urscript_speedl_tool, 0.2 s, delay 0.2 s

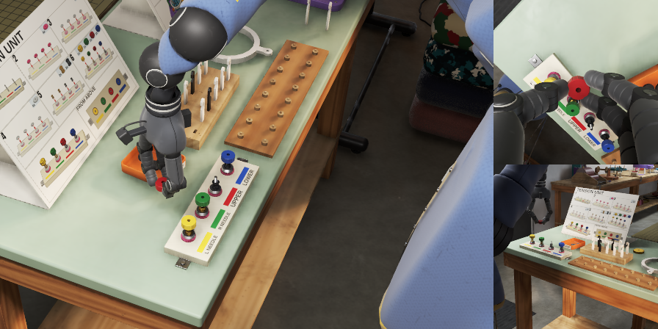R -90 1072 1066, 0 100 0, -46 0 89, 15, tips 0 -19 176, 15 19 178, -15 17 178. Base. Camera 2071, 4 69 72, 100 -6 0

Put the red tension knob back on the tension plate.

speedl(in_tool([-0.206, 0.049, 0.002, -0.02, 0.04, -0.42]), a=5)
rq_move(254)
set_thumb([0.000, 0.000, 0.000])
set_index([0.000, 0.000, 0.000])
set_middle([0.000, 0.000, 0.000])
set_base([0.000, 0.000, 0.00])
